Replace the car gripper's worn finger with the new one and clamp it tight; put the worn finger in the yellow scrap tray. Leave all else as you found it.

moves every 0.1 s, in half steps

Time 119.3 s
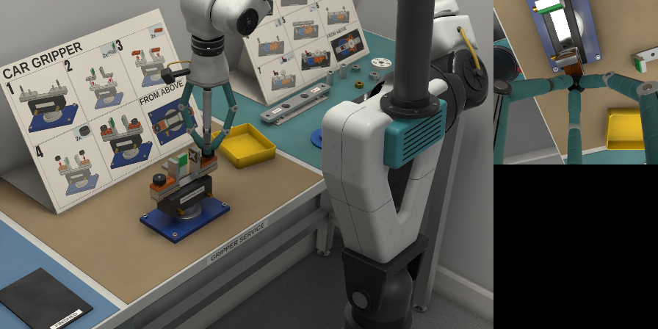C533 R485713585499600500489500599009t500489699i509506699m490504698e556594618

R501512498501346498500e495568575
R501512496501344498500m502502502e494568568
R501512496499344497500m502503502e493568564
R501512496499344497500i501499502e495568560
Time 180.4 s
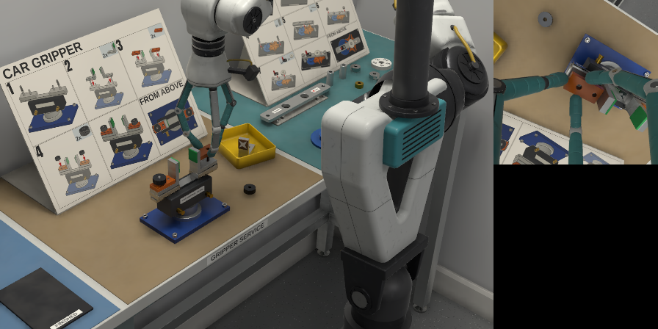C533 R485714586500600500430500429023t500483699i516510699m485509699e556608633

R501510498
R501510496
R500512496500498500500
R500512496500492500500m504499499
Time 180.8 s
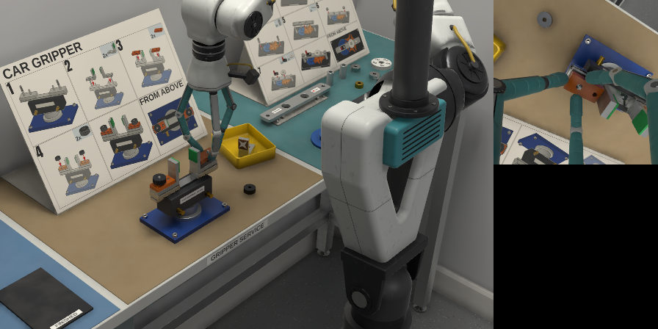C533 R485716586500600500430500428023t500483699i517510699m485509700e555608633

R499510497m504499498
R499504497500500500500i495498499m505499498
R501500498500508500500m505498498
R499498497500514500500
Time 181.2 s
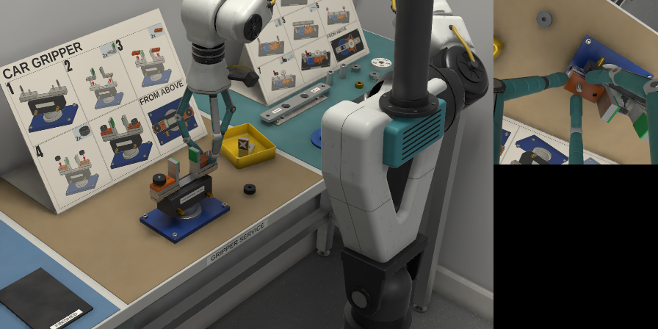C533 R485717586500600500431500428023t500483699i517510700m485509699e555609634

R501500498
R499500497500500500500e503498499
R501502498500494500500i494499499
R499504497
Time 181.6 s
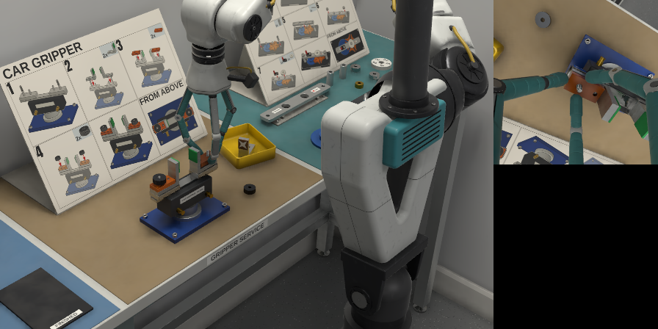C533 R485717586500600500429500429023t500483699i517510700m486509699e555609633

R501508496
R500510496
hold
R499504497i495499498m504499499
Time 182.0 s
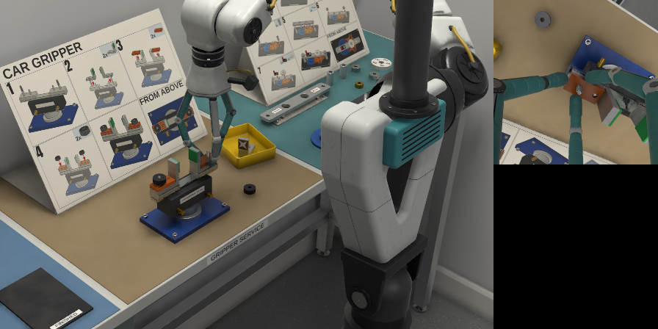C533 R485719586500600500430500428023t500483699i517510700m486508699e554609633

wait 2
Rm505499499
hold
Rt500501500i496499499m504500499
Rt500501500i499500500m501500500
Rt500499500i500501500m499500500
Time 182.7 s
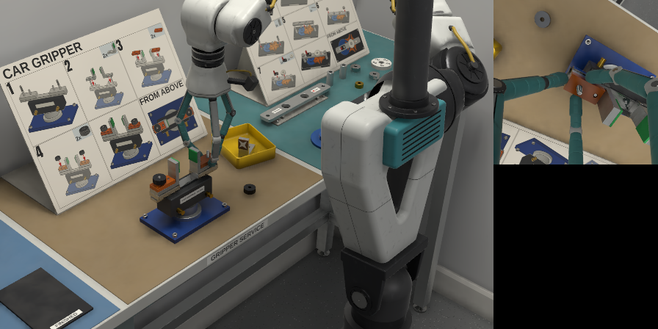C533 R485719586500600499430500429023t500483700i518510699m485509699e554610634

Rt500498500i501501500m499501500
Rt500497500i501501500m498501500
R501498496t500497500i502501500m498502500
Rt500494500i504503500m495503500
Ri503502500
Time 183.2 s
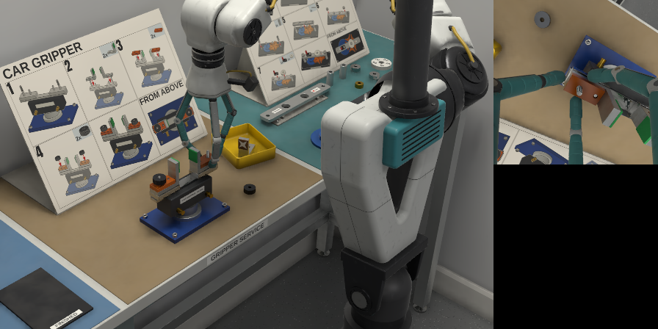C533 R485719586500600500430500429032t500478700i521512699m482511699e554610634

Ri501501500
hold
R499494497m499500501
R499470497
R503444499
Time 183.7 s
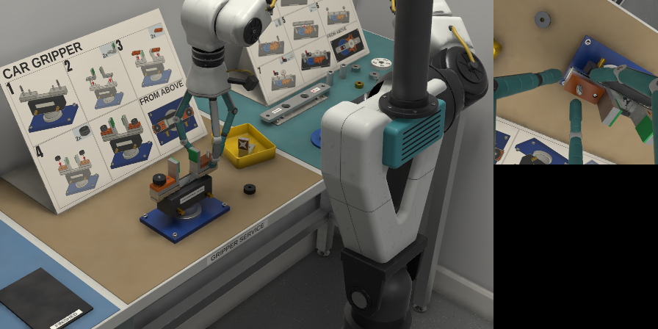C533 R485718586500600499430500429037t500475700i522513699m479512700e554609633

R518424504e547474500
R541424511
R566446523500498500500
R585480530
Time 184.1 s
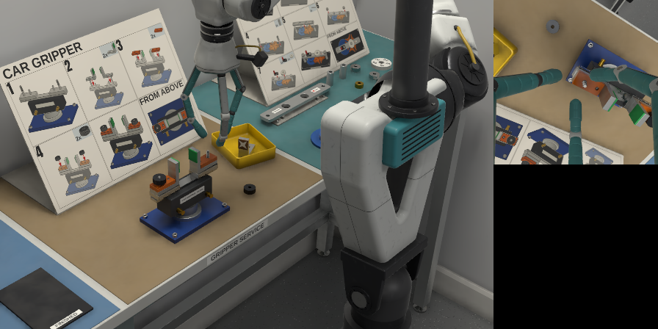C533 R489708587500600500430500428037t500475700i522513699m479512700e564605634

R588518533e585516534
R579550528
R556576517
R533596508
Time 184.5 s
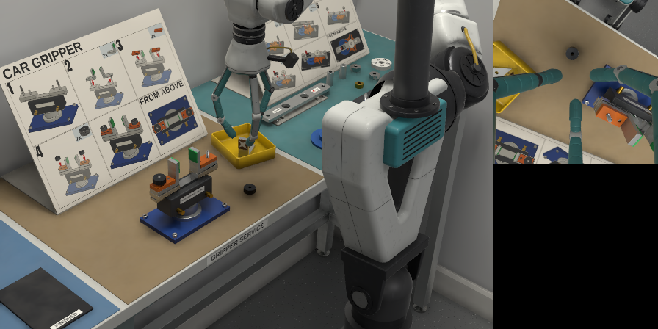C533 R504713593500600499431499428037t500475700i522513699m479512700e576609640

R512610502e469542525
R505612498
R501598496502498501500
R501576496e466524506
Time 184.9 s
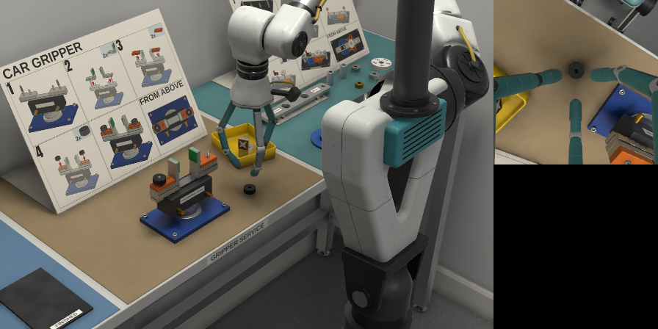C533 R506731594501600499431500428037t500475700i522513699m479512700e569616644

R501544498
hold
hold
hold
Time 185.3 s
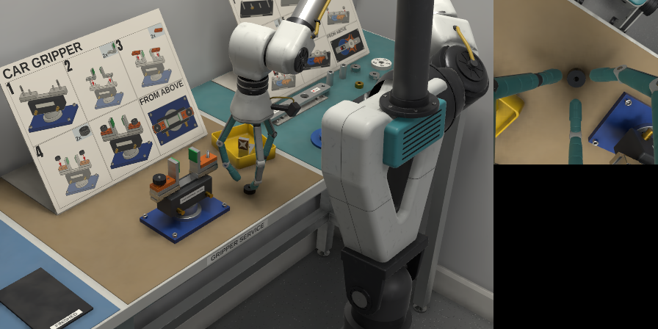C533 R506737594500600500431500427037t500475700i522513699m479512700e566617644

R498516493e469432441
R498528493e438384387
R500532496e432386380
R501524498e453436420
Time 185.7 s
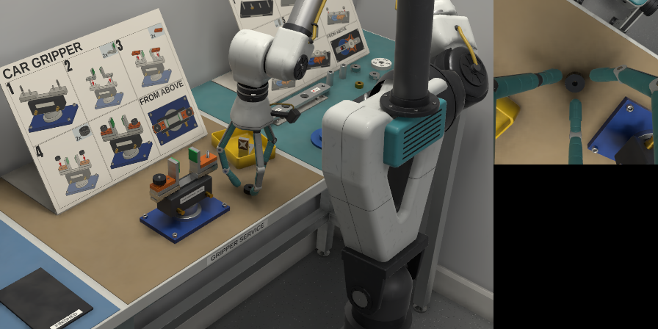C533 R506740594500600500431500427037t500475700i522513699m479512700e558603630

R502516501e478478466
R501508503e493496491
hold
hold
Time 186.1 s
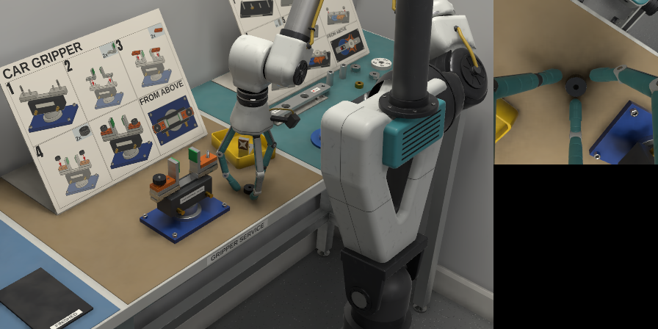C533 R506743594500600500431500427037t500475700i522513699m479512700e555600625

hold
hold
hold
Rt500503500i498499500m503498500
Rt500505500i496498500m505497500
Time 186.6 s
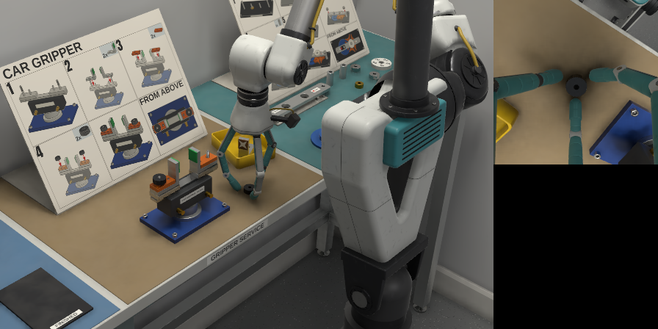C533 R506743594500600500431500427036t500476700i521512699m479512700e555600625

Rt500505500i496498500m505497500
Rt500505500i496498500m505497500
Rt500505500i496498500m505497500
Rt500505500i496498500m505497500
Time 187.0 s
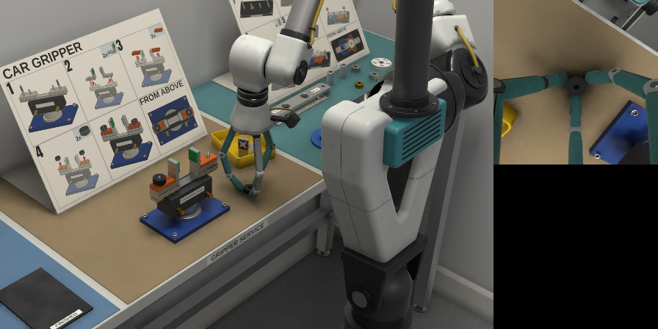C533 R506743594500600500431500427023t500483700i517510699m485508700e555600625

Rt500501500i500500501m501500499
Rt500505498i495497498m507496497
Rt500509497i490494496m512493495
Rt500512496i485491494m515491494
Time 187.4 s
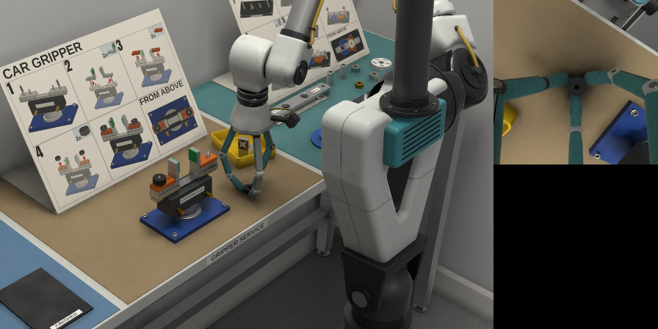C533 R506743594500600500431500427020t500484699i515509699m486508699e555600625

Rt500509497i488493496m513492495
R500490496t500507498i491495497m510494497
R500480496
R500466496i491494497
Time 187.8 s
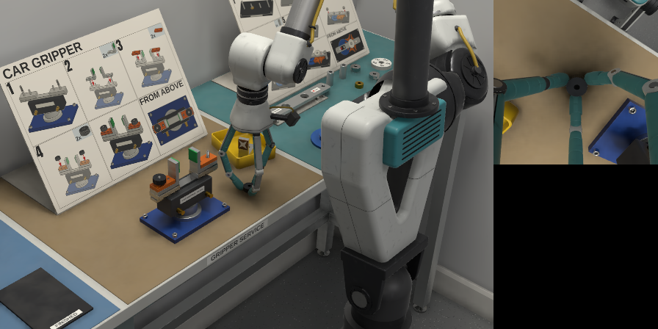C533 R505742594500600500431500427020t500485699i515509699m486508700e556599625

R501460496m511494496e540504524
R501468498e533510525
hold
hold
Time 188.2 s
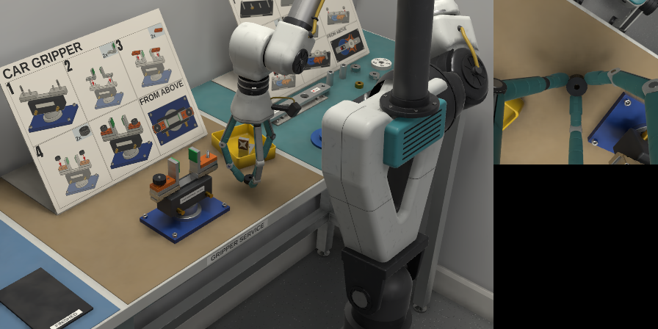C533 R506737594500600500431500427020t500484699i515509699m487508700e561599628

hold
R500474496
R501446498
R499412497
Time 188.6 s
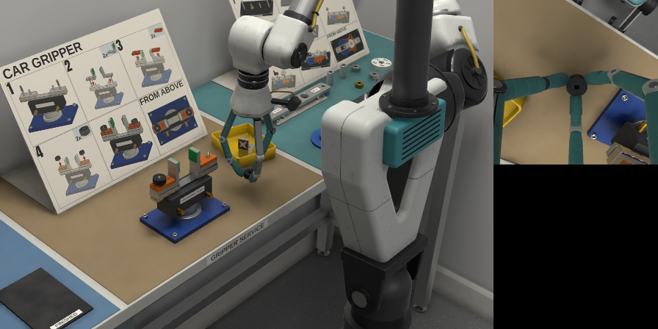C533 R506732594500600500431500427020t500484699i515509699m487508700e564598628

R501394498e574476498
R496390494e567478493
R490394492e554494505
R472406483m510493496e522510515
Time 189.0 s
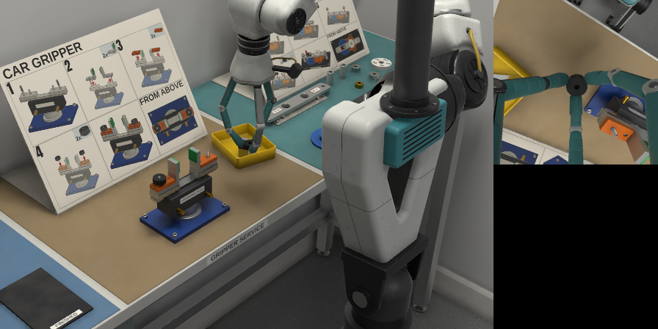C533 R505714593499600500431499427020t500484699i515509699m487508700e575595627

R452420480i490495497e491508507
R430446471e450502490
R415472464e425500478
R414498461e413506476
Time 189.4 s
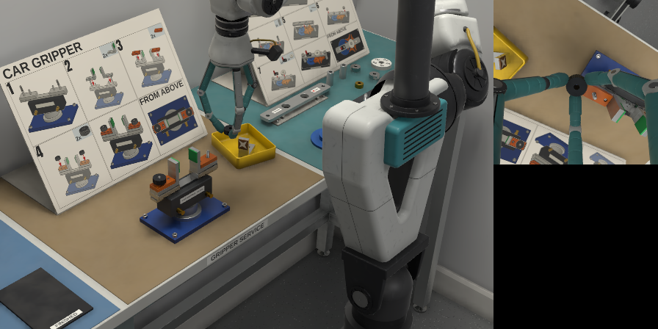C533 R495706590500600500431500427020t500484699i515510699m486507700e570595626

R422516464e418512480
R447528476e440514488
R471530485e463512497
R491522495i491494497m511495497
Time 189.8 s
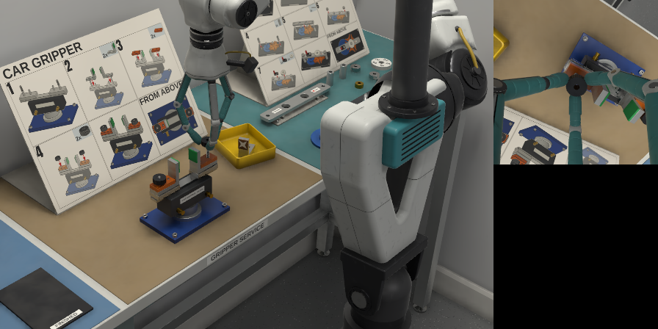C533 R484710585500600500431500427020t500484699i515510699m486507700e558597623

hold
hold
hold
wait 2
R499500497
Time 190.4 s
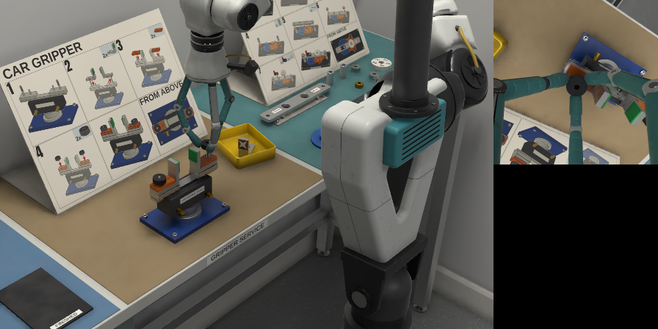C533 R485711585500600500431500427020t500484699i515509699m486508700e557597623

R499502497
R499506497
R500510496
R501512496
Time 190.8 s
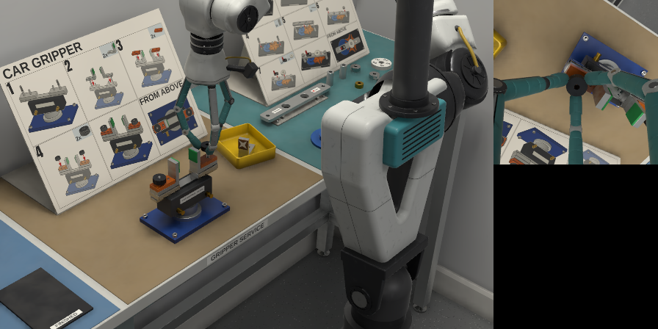C533 R484713585500600500431500427020t500484699i515509699m486508700e556597623

R501512496
R499510497
R499510497
R499510497
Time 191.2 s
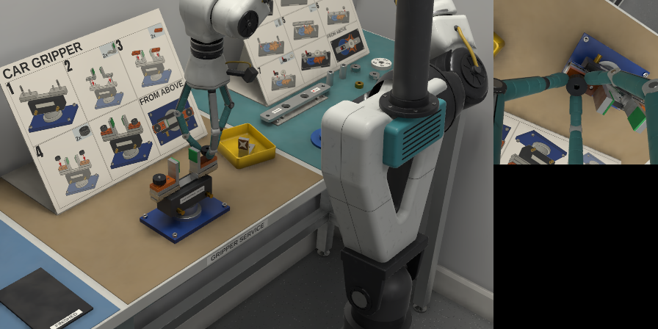C533 R484715585500600500431500427020t500484699i515509699m487508700e555598623

R499508497
R499504497
R499498497t500508498i489494496m511493496
Rt500509497i488493495m512493495
hold
Ri488494496
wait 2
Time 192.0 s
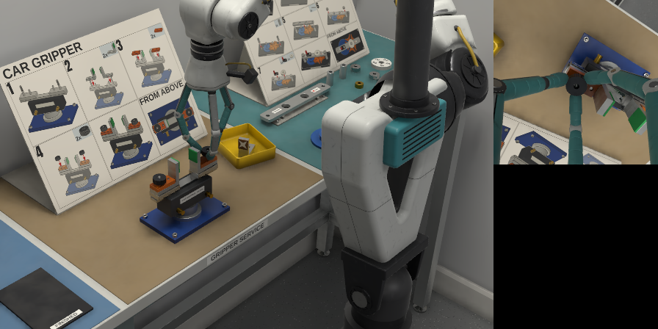C533 R484715585500600500431500427020t500484699i516509699m487507700e555598623

R499498497500530500500t500507498i490495497m509495497
R499500497500558500500e500480477
R500500496500582500500m509494497
R500500496500582500500t500508497i488495496m509493496e498468459
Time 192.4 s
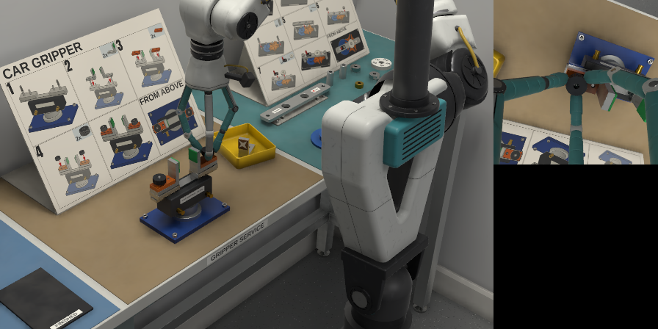C533 R484715585500600500415500447020t500484699i516508699m487508700e555596620

R499500497500560500500t500510497i487495496m510492496
R499500497500532500500t500511497i486495495m512492495
Rt500512497i486494495m513492495
hold
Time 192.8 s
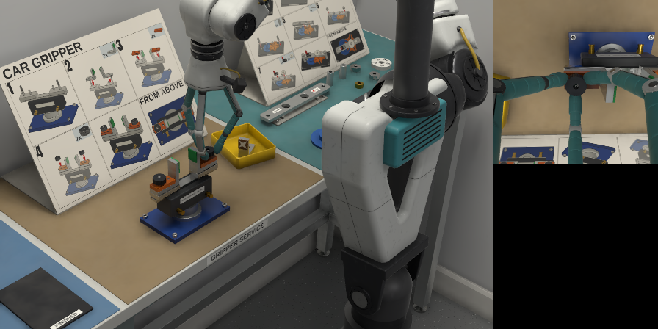C533 R484715585500600500404500471020t500483699i515508699m487507699e555593616

hold
Rt500508498i489496497m510494497
Rt500503499i496498499m503498499
Rt500499500i501500500m499500500
Rt500499500i501501500m499501500
Rt500499500i501501500m499501500
Rt500498500i502502500m498501500
Rt500497500i503502500m497501500
Ri503502500m498501500
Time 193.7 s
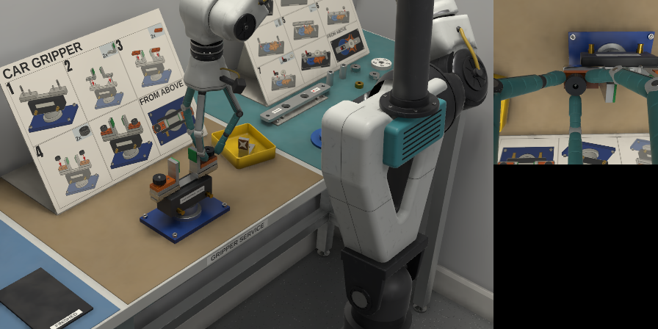C533 R484715585500600500404500472027t500479700i519509699m484508700e555593616

Ri502502500
hold
R501494496
R502480494
R502466494i499501500
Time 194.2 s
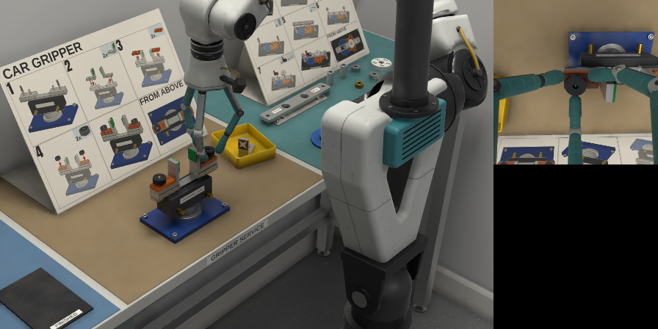C533 R484715585500600500404500472030t500478700i521511699m483509700e555592616

R502468494i499500500
R501482496
Rm499501500
Ri499499500m498502500
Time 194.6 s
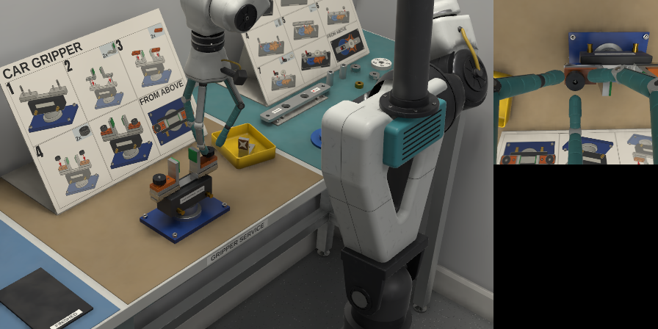C533 R485711585500600500404500472030t500478700i520511699m483509700e557592616

hold
Ri499500501
R499498497500476500500t500506500i496499501m505497500e500510513
R499498497500434500500t500511500i492496500
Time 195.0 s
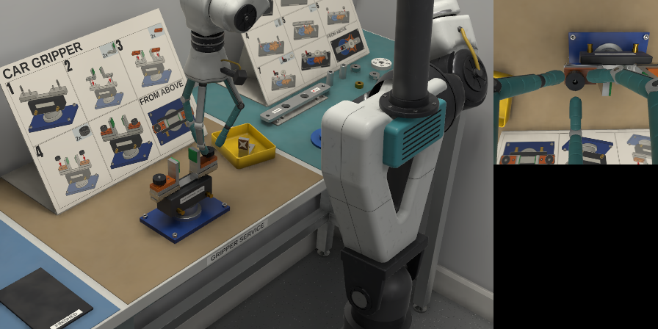C533 R485711585500600500405500469028t500480700i518510700m482510700e557592617

R501498498500396500500t500505500i495497500m505497500e500544556
R501500498500376500500t500504500i495497500m505497500
R501498498500368500500t500504499i496498499m505497499e499554559
R500498496500366500500t500515495i484491493m516491493
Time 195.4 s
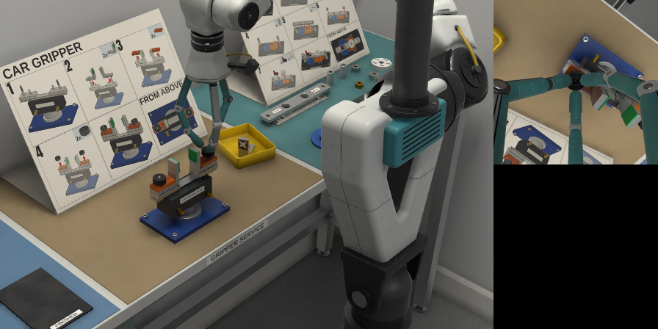C533 R485711585500600499443500418011t500489699i511506699m490506700e557600626

R500498496502366501500t500503499i496498499m504498499e496554550
R501498496502366501500t500495502i503502502m496502502e496554545
R501498498500366500500t500495502
R500498496500366500500e496552539
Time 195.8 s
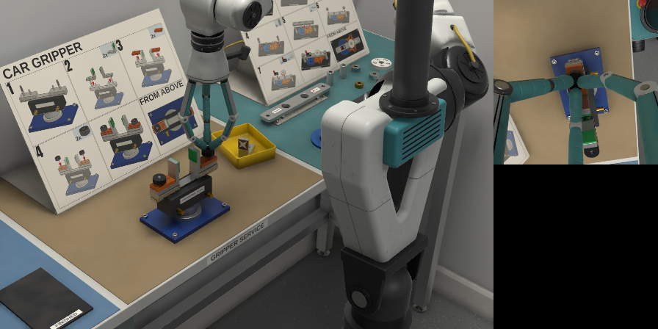C533 R485711585500600500518500402007t500490699i508505699m491505699e556609634

R499500497500366500500
R500498496500366500500e495546530
R501498496500366500500
R501498498500366500500e498544527
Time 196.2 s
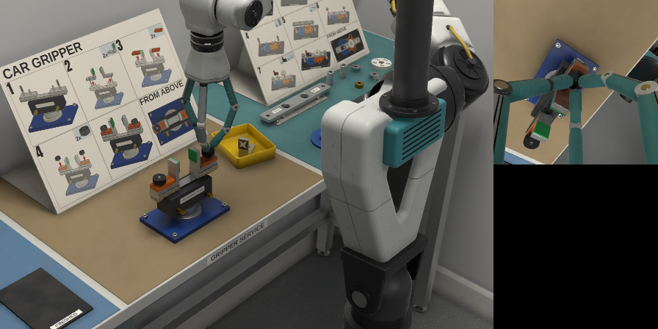C533 R485711585500600500577500436008t500489699i509505699m491505699e555617639

R499500497500366500500
R499498497500366500500e496542522
R500500496500366500500
R501498498500366500500e497542520
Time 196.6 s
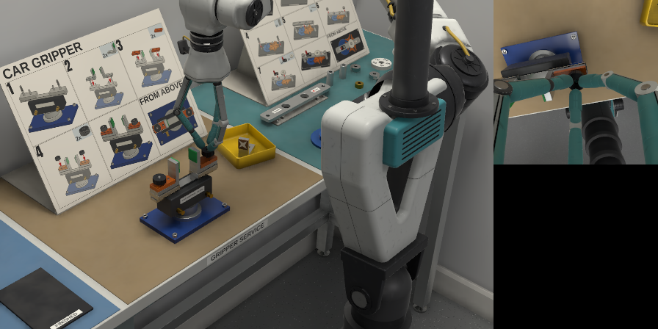C533 R485711585500600500600500509008t500489699i509505699m490505699e553624643

R501498496500390500500
R501498498500432500500
R500498496500470500500
hold
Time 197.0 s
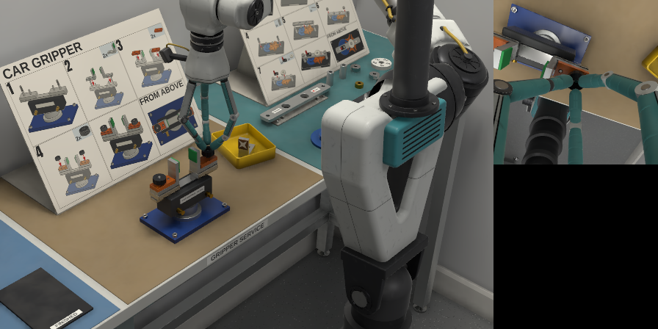C533 R485711585500600500579500562008t500489699i509505699m490505699e552629645

hold
hold
R501510496
R501520498500508500500
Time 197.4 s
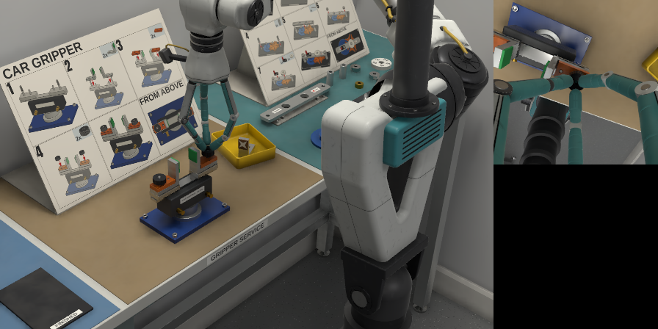C533 R485712585500600500577500563008t500489699i509505699m490505699e552629645

R501520498500550500500e504496500
R501512498500598500500i501500501e509476493
R499512497500634500500m500500501e506466485
R499512497500650500500e508462484
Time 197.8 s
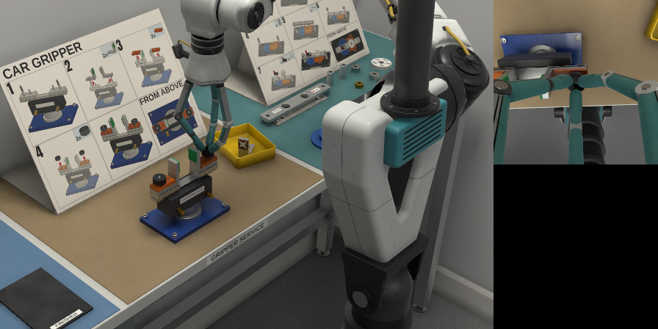C533 R485712585500600500599500514009t500489700i509505698m491506699e553626644

R499512497500654500500e507460481
R501512498501656498500i501501502m500500502e504460478
R501512498501656498500e507456477
R501512498501654498500i501502502m499500502e505456474
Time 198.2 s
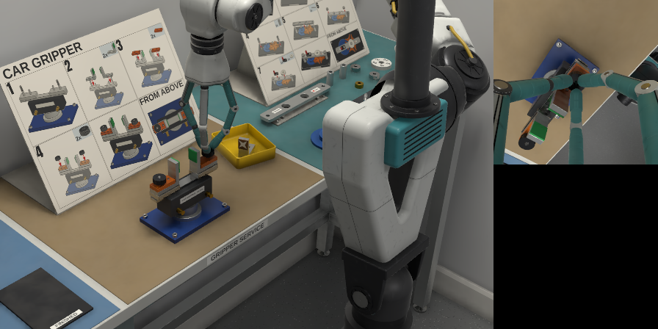C533 R485712585500600500573500431008t500489700i509504699m492506699e554618640

R501512498500654500500i501502502e506456472
R501512498500654500500e506454468
R501514496500656500500i501503502m498500502e505450463
R501514496501656498500e503448458
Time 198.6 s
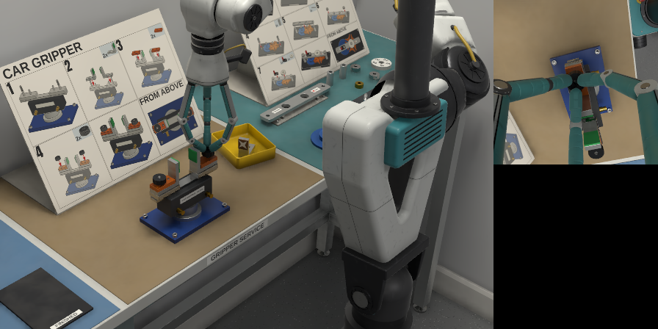C533 R484712585499600500492500400008t500488700i510503699m492505699e555609634

R501512496501656498500i501504502m497501502e502446454
R501512496499654497500t500502499i501505502e500446449
R501512496500654500500e500444442
R501512496500656500500t500503499i501506502e499442435
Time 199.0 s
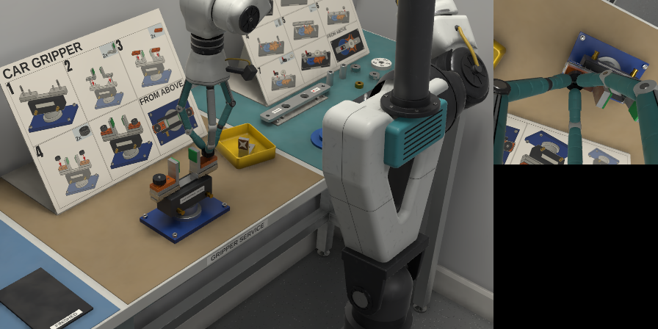C533 R484712585500600500424500435009t500487700i509503699m491504699e556599625

R501512496501656498500m497503502e496442426
R501512496498656499500t500504499i502507503e494454436
R501512498498656499500e494478466
R501512498500656500500i503507503m498502503e496494488
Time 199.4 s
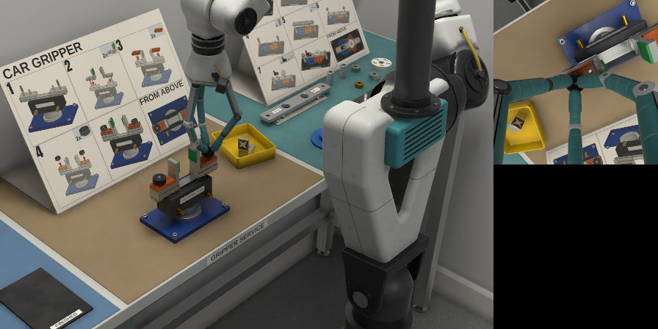C533 R485712585499600500402499519008t500488700i507504699m490505699e556591614

R499512497500654500500i504507503m499502503e495500496
R499514497498654499500i504508503e495506502
R499514497498654499500i505508503e495504502
R501514498498656499500t500500501m499502502e495504502
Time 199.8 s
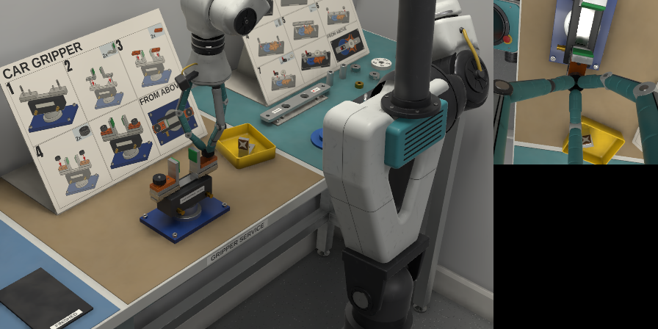C533 R485712585499600500463500593007t500491699i508505700m490505700e556591614

R501514498498656499500t500498501e495496492
R501512498500648500500i506507502e495482468
R501502498500606500500e499480468
R501494498500550500500
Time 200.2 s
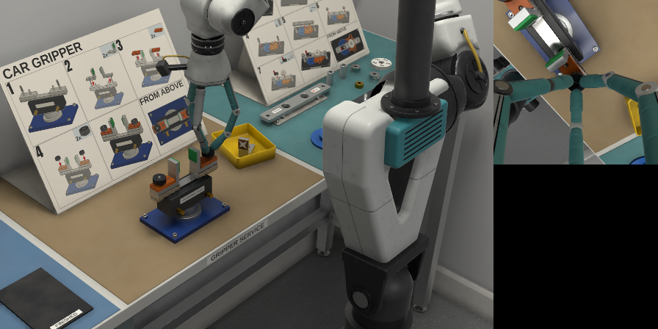C533 R485712585500600500537500593010t500490700i510508700m491506700e556588610

R499492497500470500500t500499500i505505502
R501492498500408500500i501499500e509536561
R501494498500366500500i497495499m500499500e507552579
R501496498500352500500i496495498m501498498
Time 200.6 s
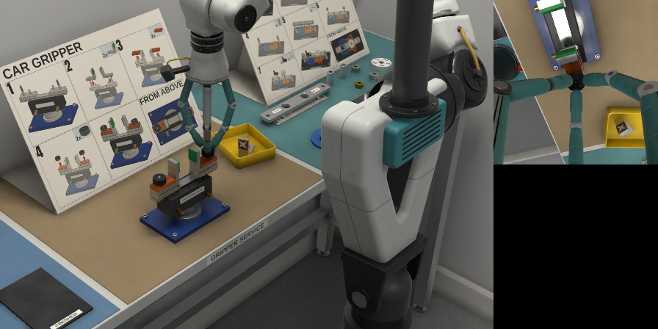C533 R485711585500600500488500599013t500489700i512508701m489507701e557592617

R501498498500348500500i497496499e501564577
R501500498500348500500
R499500497500348500500e498564563
R500500496500348500500
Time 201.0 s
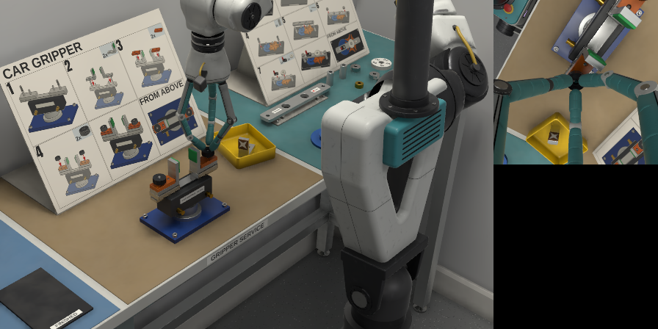C533 R485711585500600500415500553009t500489700i510505700m490505699e557603629

R500498496500348500500e496560550
R500498496500346500500
R499498497500346500500e495558541
R499500497500346500500
